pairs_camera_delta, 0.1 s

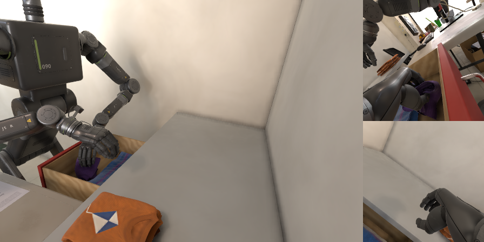R -257 116 710, 35 84 41, 93 -26 -27, 28, tips 15 25 124, 21 68 125, 4 68 125, -12 69 121, -28 71 109. L -448 197 918, -9 99 4, -1 -4 100, 13, tips 17 -36 123, 21 -63 124, 4 -63 124, -13 -61 122, -27 -62 109. Base. Camera 1304, 9 -91 -40

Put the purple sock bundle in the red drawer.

R: rotation rx=+0.0 ry=+0.0 rz=+0.1 grip=-1 thumb thumb_x=+0 thumb_y=+0 thumb_z=+0 index index_x=+0 index_y=+0 index_z=+0 middle middle_x=+0 middle_y=+0 middle_z=+0 ring ring_x=+0 ring_y=+0 ring_z=+0 little little_x=+0 little_y=+0 little_z=+0 | L: position x=+0 y=+1 z=+6 rotation rx=+0.0 ry=+0.1 rz=+0.0 grip=-12 thumb thumb_x=-1 thumb_y=-8 thumb_z=-3 index index_x=+0 index_y=+4 index_z=-1 middle middle_x=+0 middle_y=+2 middle_z=+0 ring ring_x=+0 ring_y=+0 ring_z=-1 little little_x=+0 little_y=+0 little_z=+0 | base forward=+0 left=+0 turn_left=+0.0
